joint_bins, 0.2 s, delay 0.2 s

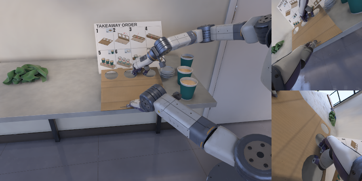R joints 54 62 -63 101 36 -65 32, 602 -388 789, 6 -35 -93, 99 12 3, 0, tips 18 36 104, 19 54 104, 6 44 72, -10 41 64, -22 39 58. L joints 60 14 -68 73 74 -57 -26, 591 -64 744, 3 -4 -100, -28 96 -5, 30, tips 56 -104 75, 27 -144 97, 4 -153 102, -17 -145 98, -40 -120 88. Torso joints 585. Base. Camera 640 563 1279, -2 -85 -52, -100 2 0

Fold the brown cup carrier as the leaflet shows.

128 128 128 128 128 128 128 28 128 125 129 128 129 128 128 128 129 128 128 128 128 128 128 132 125 129 127 128 125 131 36 128 128 128 128 128 128 128 128 128 128 128 128 128 128 128 128 128 128 128
